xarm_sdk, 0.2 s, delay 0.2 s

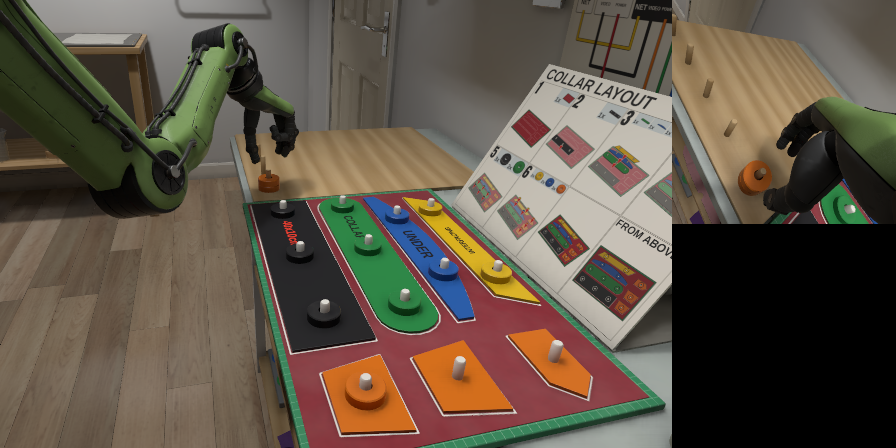R 577 -319 87, 0 0 -100, 85 -53 0, 48, tips 15 15 124, 24 78 125, 6 78 125, -10 40 66. Base. Camera -279 -617 397, 88 17 -45, 20 -98 3
arm.set_servo_cartesian([577.1, -318.7, 87.2, 180.0, -0.1, 58.2])
arm.set_gripper_position(427)
arm.move_thumb(14.7, 14.8, 124.3)
arm.move_index(24.2, 78.1, 125.1)
arm.move_middle(6.2, 78.0, 125.0)
arm.move_ring(-9.7, 39.9, 65.7)
base.move(0.0, 0.0, 0.0)

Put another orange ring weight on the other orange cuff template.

arm.set_servo_cartesian([584.1, -312.9, 60.0, 180.0, -0.1, 60.6])
arm.set_gripper_position(425)
arm.move_thumb(14.9, 14.2, 124.3)
arm.move_index(24.2, 77.5, 125.1)
arm.move_ring(-9.7, 40.1, 65.4)
